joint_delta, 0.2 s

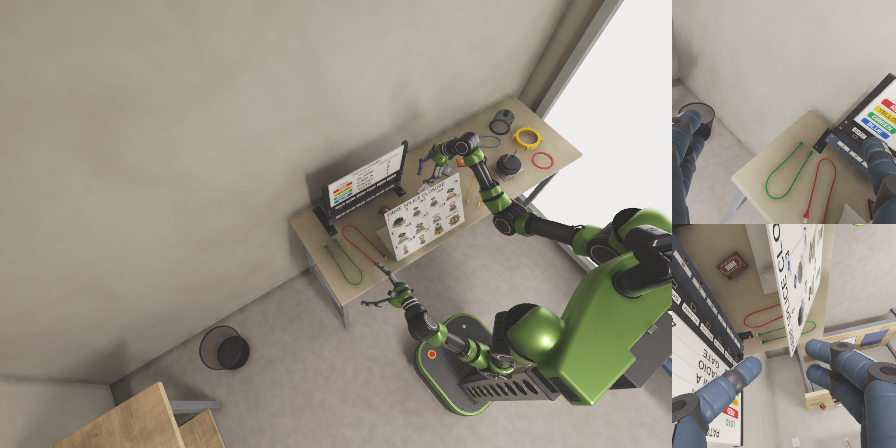R joints 0 42 83 19 -85 -152, 729 -115 1237, -1 54 -84, -98 16 12, 36, tips 0 -27 145, 12 26 146, -12 26 146. L joints 34 -18 144 57 -63 75, 488 368 1259, 85 36 -39, 48 -83 28, 126, tips 0 75 145, 12 -74 147, -12 -74 147. Torso joints 781. Base. Camera 223 665 2552, 38 -24 -89, -60 -80 -5

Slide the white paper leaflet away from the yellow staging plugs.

R496546388500481473501t500500500i500500500m500500500 L500500500500500500500 B500500500
